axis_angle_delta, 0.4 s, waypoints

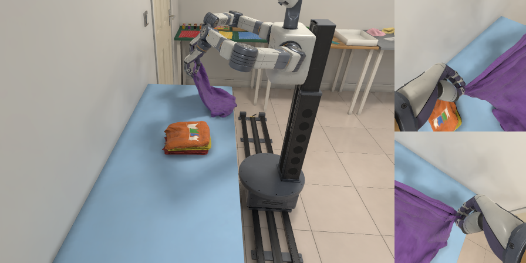R 535 -131 252, -15 17 -98, 99 5 -14, 0, tips 16 42 122, 21 57 125, 4 56 124, -12 53 122, -27 55 109. L 535 138 252, -14 1 -99, -99 5 14, 0, tips 15 -43 122, 22 -56 125, 4 -55 124, -12 -51 122, -28 -53 110. Base. Camera 428 1546 816, 5 -83 -55, -100 -7 1

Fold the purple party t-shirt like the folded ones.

right position: 1.8 0.0 -1.6; thumb: 0.1 1.0 -0.4; index: 0.0 -0.7 -0.2; middle: 0.0 -0.2 -0.1; ring: 0.0 0.0 0.0; little: 0.0 0.0 0.0
left position: 1.7 0.0 -1.6; thumb: 0.1 -0.8 -0.3; index: -0.1 0.8 -0.3; middle: 0.0 0.2 -0.1; little: 0.0 0.0 0.0
